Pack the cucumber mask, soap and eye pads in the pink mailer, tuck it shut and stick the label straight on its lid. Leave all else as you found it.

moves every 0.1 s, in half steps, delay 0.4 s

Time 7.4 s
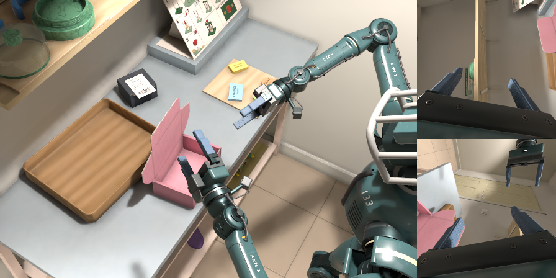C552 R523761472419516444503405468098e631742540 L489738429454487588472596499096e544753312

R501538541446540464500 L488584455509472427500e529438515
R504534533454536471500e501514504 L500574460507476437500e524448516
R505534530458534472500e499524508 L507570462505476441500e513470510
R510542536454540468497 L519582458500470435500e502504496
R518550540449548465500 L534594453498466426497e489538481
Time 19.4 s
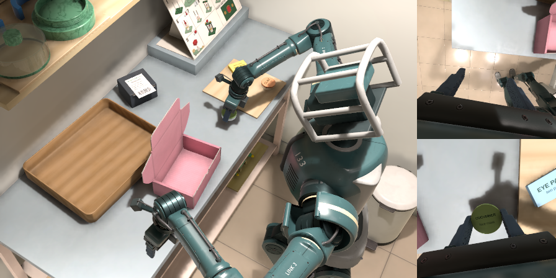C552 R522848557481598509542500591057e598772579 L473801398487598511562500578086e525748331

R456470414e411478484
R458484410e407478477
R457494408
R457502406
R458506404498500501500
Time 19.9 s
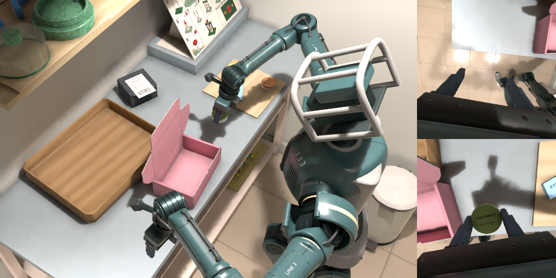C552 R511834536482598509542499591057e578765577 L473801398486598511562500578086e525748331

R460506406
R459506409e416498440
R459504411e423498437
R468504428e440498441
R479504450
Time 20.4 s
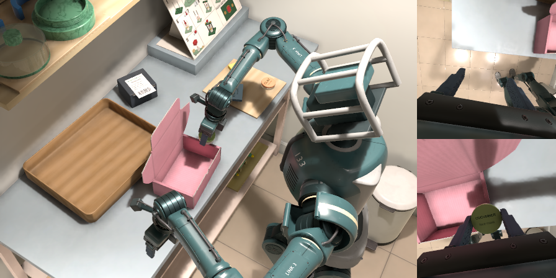C552 R500834513482598509542499591057e556763568 L473801398486598511562500578086e525748331

R488500473
hold
hold
hold
R502518499
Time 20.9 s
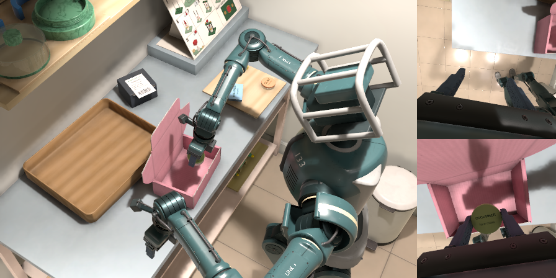C552 R492835493482598509542499591057e538763552 L473801398487598511562500578086e525748331

R504540499
R503552500
R500558500
R502562499
R502562499e494528492
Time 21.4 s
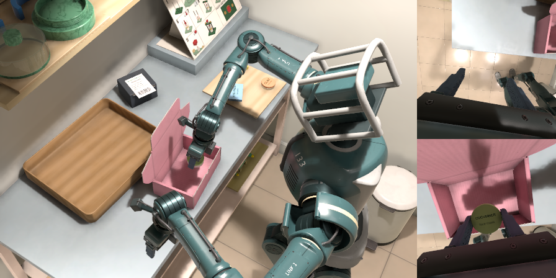C552 R492838493481598509542500591057e537764551 L473801398486598511562500578086e525748331

R502556499
R500546500
R501534502
R500522500500500500510
R500510500500500500509
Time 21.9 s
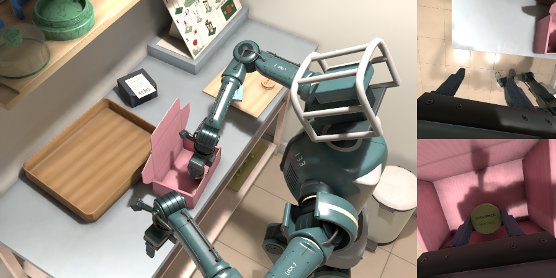C552 R492856493482598509542500591057e534774549 L473801398486598511562500578086e525748331

hold
hold
hold
R500500500
hold
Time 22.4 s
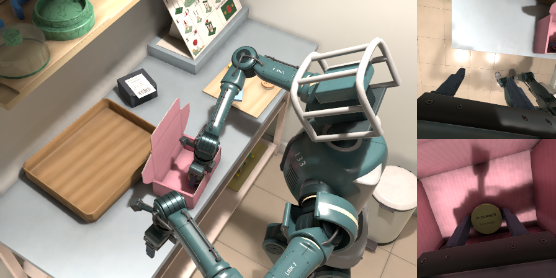C552 R492862493482598509542500591066e534777548 L473801398487598511562500578086e525748331

hold
R500476500
R500448500
R500428500e506456510 Le502500499
R500418503e508452509
R504418515e518450519
R513426531e531456531
R526450559500498500500
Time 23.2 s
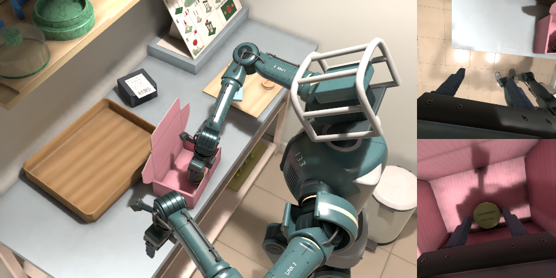C552 R492854493481598509542500591066e535775549 L473801398487598511562500578086e525748331

R539476583500496500500
R543490594500496500500
R542494596500496500500
R543494594502496499500
R543494594502496499500e601502545
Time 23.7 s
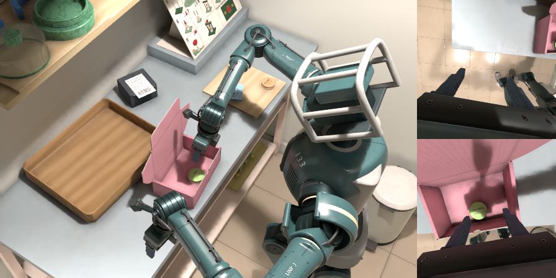C552 R497836503481598509541500591066e543763558 L473801398487598511562499578086e525748331

R542494596502494499500e601504535
R540496594500494500500e601512527
R539498595500492500500
R536502598500488497500
R533506598500484497500
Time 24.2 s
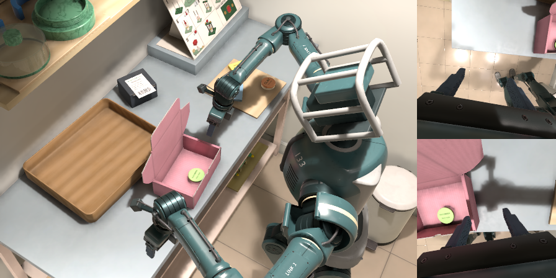C552 R509834529480598508537500593066e569764574 L473801398487598511562499578086e525748331

R530508598502480499500
R529510599502478499500
R526514599500476500500
R523516598500474500500
R522516600502472499503
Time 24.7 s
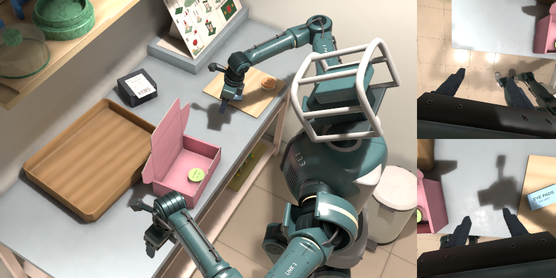C552 R518834556480598505526500597066e597769579 L473801398487598511562500578086e525748331

R522516597500472500500
R522516597501472502500
R523518598503472500500
R523518598502470499500
R523518598500470500500
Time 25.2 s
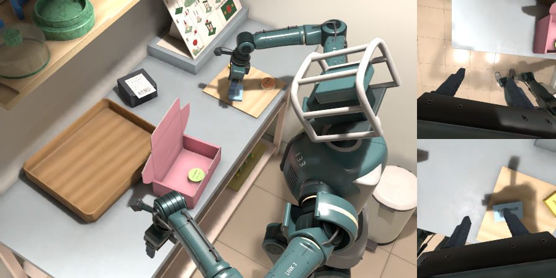C552 R526839587480598499499501600069e610772578 L473801398487598511562500578086e525748331

R520516598500472500500
R523518598500472500500e444492505 Le498500501
R522518594502474499500
R516510578503478500500
R512510555502484499500
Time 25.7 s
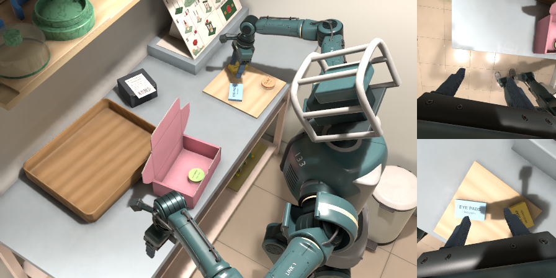C552 R532843614480598494473501596069e604772579 L473801398486598511562500578086e525748331

R506506529500492500500
hold
hold
hold
R500520500
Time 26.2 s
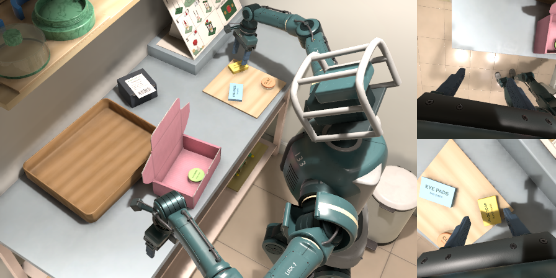C552 R536847632482598491456500590069e590773579 L473801398486598511562500578086e525748331

R498540501
R498544504
R498542501500498500474
R500538500
R500530500
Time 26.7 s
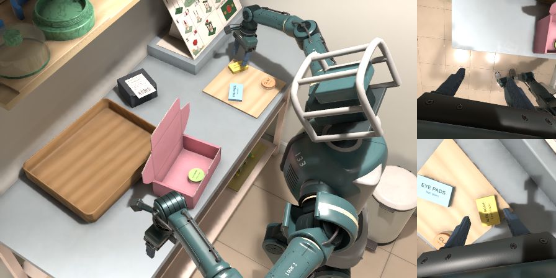C552 R536850632482598491456500590069e588774579 L473801398486598511562500578086e525748331

R500516500
R500506500
hold
hold
R500478500
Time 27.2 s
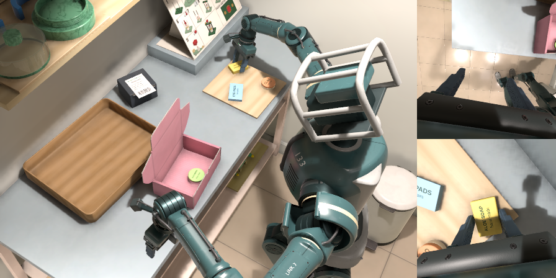C552 R535860633482598490455500589048e582780578 L473801398487598511562500578086e525748331

R500452497502502499500
R496434480500508500500e555450509
R491432455500512500500
R485450429500518500500
R480470412500524500500
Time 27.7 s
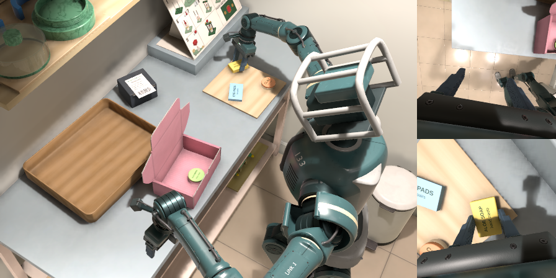C552 R535856633482598491456500590047e583779578 L473801398487598511562500578086e525748331

R477480404500528500500
R476482400498528501500
R477484399498528501500
R478484400500528500500
R477484402500526500500
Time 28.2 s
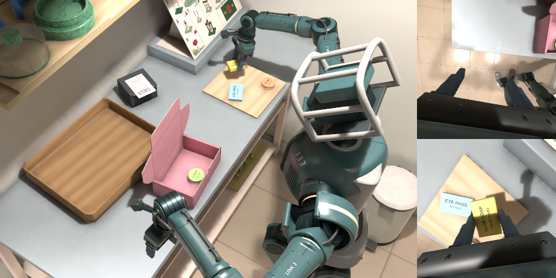C552 R532843616481598495471499596047e602771579 L473801398487598511562500578086e525748331

R477484402497528500500
R478484403497528500500
R480484402498528501500
R477486402500526500500
R473486403500526500500
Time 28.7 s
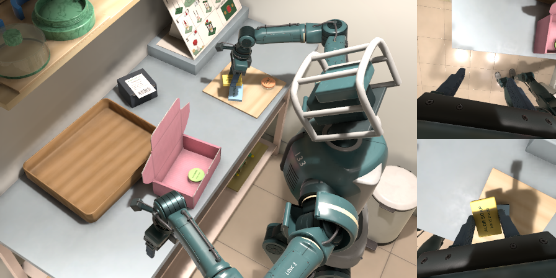C552 R525838585479598501500499600047e610772578 L473801398487598511562500578086e525748331

R467488405498524501500e436480505 Le500502500
R462490406498522501500
R455492410500518500500
R451498411499514498500
R446500415498512501500e395476479
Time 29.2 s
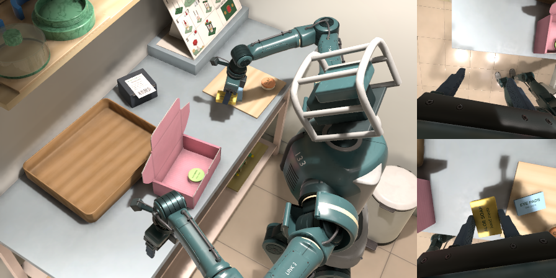C552 R519834561480598505523499597047e603771579 L473801398486598511562500578086e525748331

R441502419498510501500
R436504421498508501500
R433506421498506501500
R433506423500504500500
R438504427500504500500e414494445
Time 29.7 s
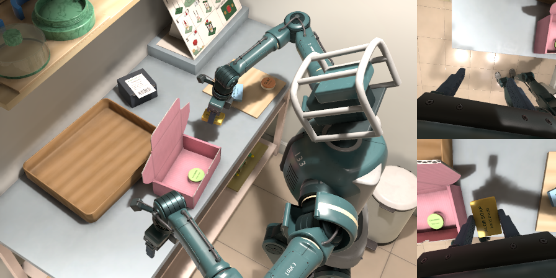C552 R506833536481598508537499593047e577764577 L473801398487598511562500578086e525748331

R450504440e437492454
R464502457500502503500
R482500479
hold
hold
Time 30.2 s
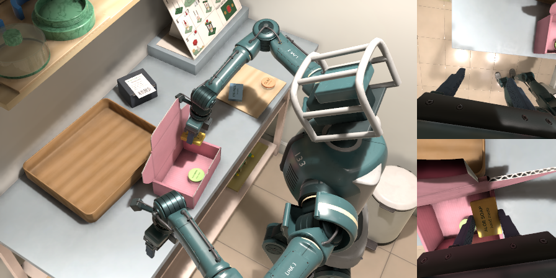C552 R488835515482598509542499591047e550762563 L473801398486598511562500578086e525748331

hold
R500500500
R498510501
R494528502
R493544504500498500500
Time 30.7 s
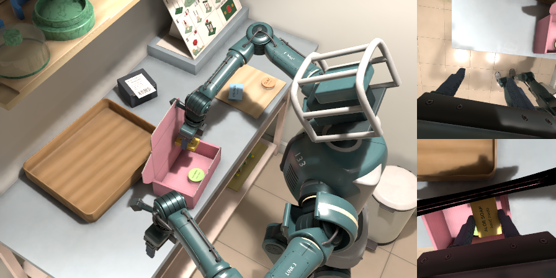C552 R485835511481598509542500591047e544761559 L473801398486598511562500578086e525748331

R493556504
R496560501
R497562500
R500560500e487526490
R501554502
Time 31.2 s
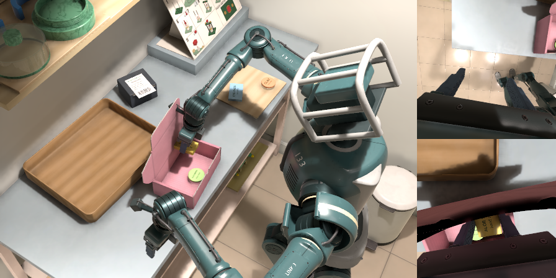C552 R483842511481598509542500591047e543764558 L473801398487598511562500578086e525748331

R502542499
R502530499
R500516500500500500510
R498506501500500500509
hold
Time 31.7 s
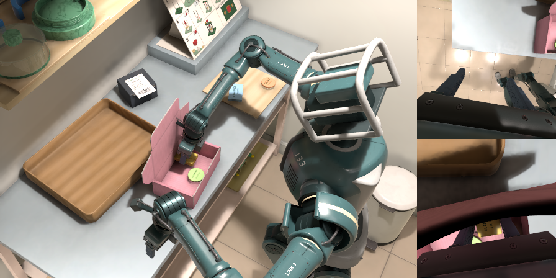C552 R483860511481598509542500591047e540774555 L473801398486598511562500578086e525748331

hold
hold
hold
R500474500
R500446500
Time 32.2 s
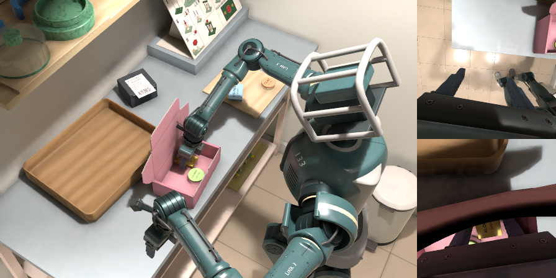C552 R483862511481598509542500591057e540775555 L473801398487598511562500578086e525748331

R500424500e511458509 Le498500501
R503416503e511454509
R512416514e524458519
R525428529500502500500e537466529
R545452553500506500500e562476545
R559474573500508500500
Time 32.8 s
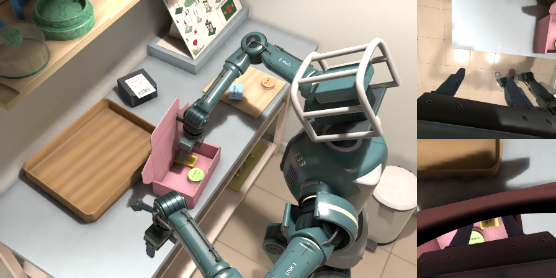C552 R483849511481598509541500591057e541770557 L473801398487598511562500578086e525748331

R568490581500508497500
R567492582502508499500
R565494583500510500500
R565496583500516500503
R561502587502524499500e594512525
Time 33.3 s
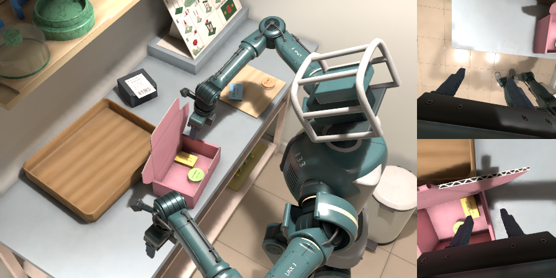C552 R494835525481598509545500589057e555762567 L473801398487598511562500578086e525749331

R556508591502532499503e587510516
R552514592500540500500
R548518593500548500504
R542520590502554499500
R535524585502556499504
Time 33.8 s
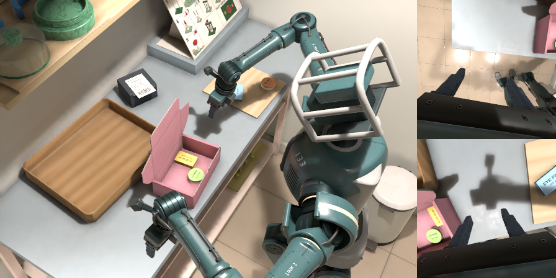C552 R512834549483598513559500580062e582765578 L473801398486598511562500578086e525748331

R530526582502556499500
R529526580502558499505
R530526579500558500500
R529524578501556502500
R523520564503546500500
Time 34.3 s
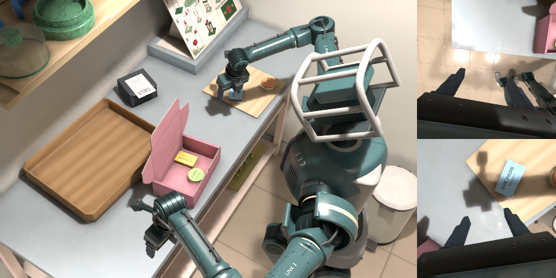C552 R524840574491598519590500543070e599770579 L473801398487598511562500578086e525749331

R517516548502536499500
R509510526500520500500
R502502509501506502503
hold
hold
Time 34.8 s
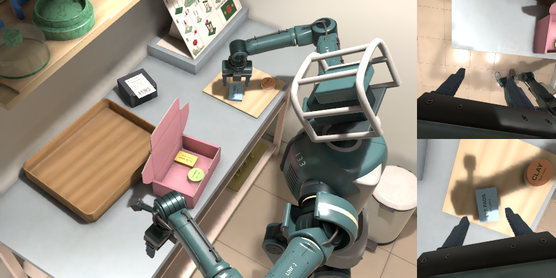C552 R531846594502598521600499494075e602772579 L473801398486598511562500578086e525749331

hold
hold
R500520500
R501540502
R501548502e484500503
R501544502500500500492e483498501
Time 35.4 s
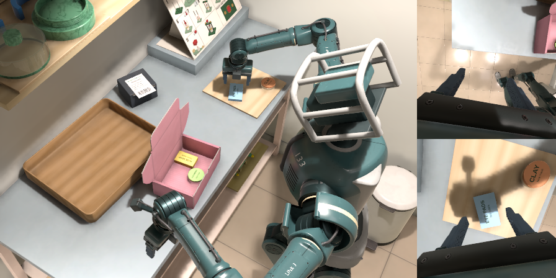C552 R532847596503598521599500488078e602772579 L473801398487598511562500578086e525749331

R500538500
R500532500
R500518500500500500492
hold
R502500499498500501492
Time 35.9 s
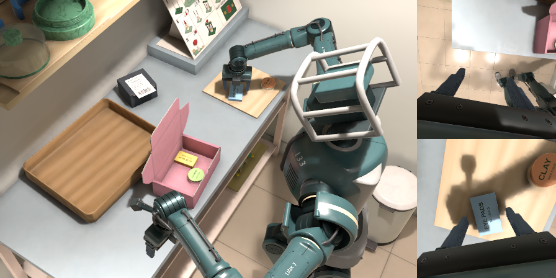C552 R532857596503598521599500488076e598772579 L473801398486598511562500578086e525748331

hold
R500500500500500500497
hold
R500496500
R500476500
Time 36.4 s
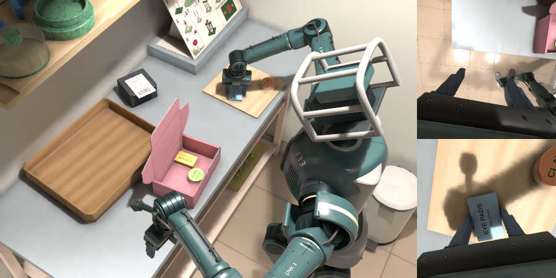C552 R532861596502598521599500488055e597772579 L473801398487598511562500578086e525748331

R497452497500498500500
R493436482500488500500
R487430466500476500500
R479444447500462500500
R474464433499450498500
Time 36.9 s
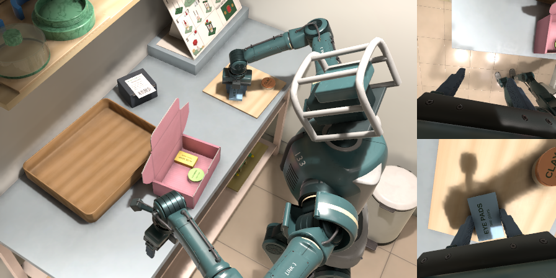C552 R532859596502598521599500488053e598772579 L473801398487598511562500578086e525748331

R472474427500446497500
R471474425500446500500
R471476422500446500500
R471476422499446498500
R467478418499448498500e465486498
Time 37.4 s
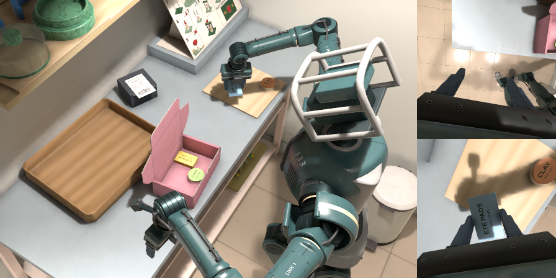C552 R528843585497598521599500517053e602771579 L473801398487598511562500578086e525748331

R462480412497450500500e452482499
R458482410498456501500e442480497
R458486410500464500500
R453492411500470500500
R449496412497478500500
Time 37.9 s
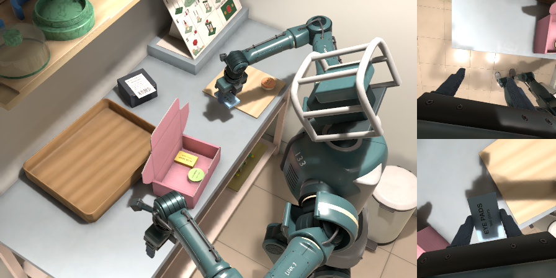C552 R520837563487598517577499564053e596769579 L473801398487598511562500578086e525748331

R448500413497486500500
R446502415500492500500e404484464
R446504415500494500500e404488455
R445504416498496501500e410494450
R446504417498496501500e417500445
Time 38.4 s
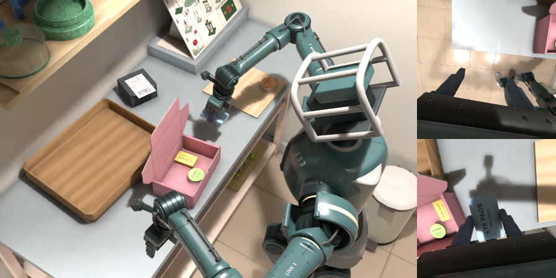C552 R507833538483598511552500586053e575764576 L473801398486598511562500578086e525748331

R445504416498494501500e421502441
R445504416500494500500e426500434
R445504416500496500500
R446504417500496503500
R448504420500496503500
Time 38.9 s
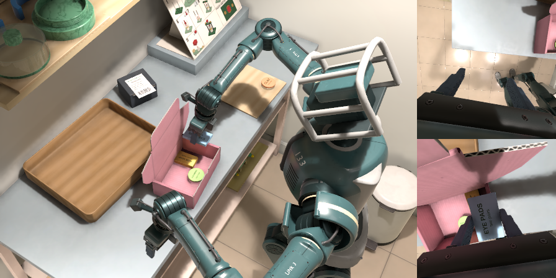C552 R492834514482598510547500588053e549762563 L473801398486598511562500578086e525748331

R460504437500496500500
R471502456500496500500
R485500479
hold
R500500500498500501500
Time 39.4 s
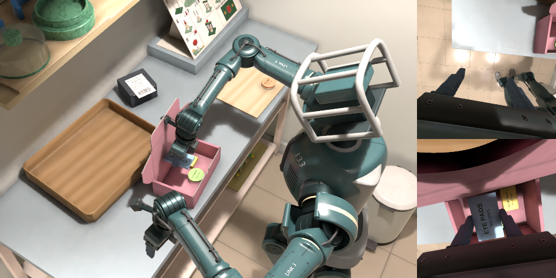C552 R477835491481598509543499590053e531764544 L473801398486598511562500578086e525749331

hold
R500502500
R503518500e497504497
R504538499500502500500e496512495
R504552499e496522495
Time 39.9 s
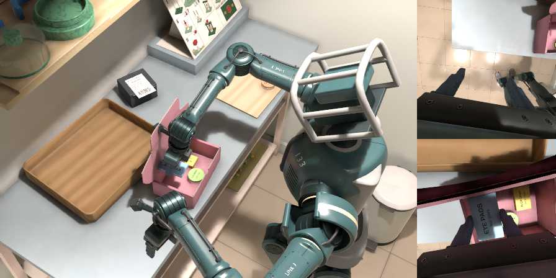C552 R473836485481598509541500591053e528765538 L473801398486598511562500578086e525749331

R504558499
R503562500
R500562500
R500556500
R500548500
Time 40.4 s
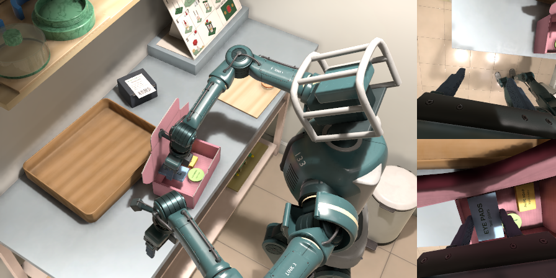C552 R474843485481598509542500591053e527768537 L473801398486598511562500578086e525748331

R502536499
R500524500500500500510
R500512500e496502493
hold
hold
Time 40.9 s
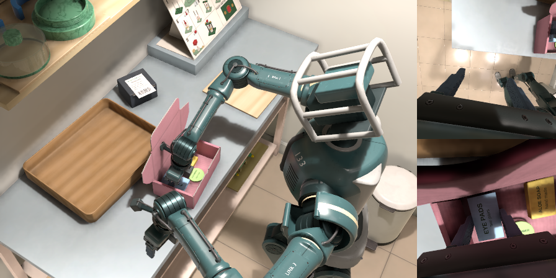C552 R474859485481598509542500591053e526777535 L473801398487598511562500578086e525748331

hold
hold
R500474500
R500448500
R498428501
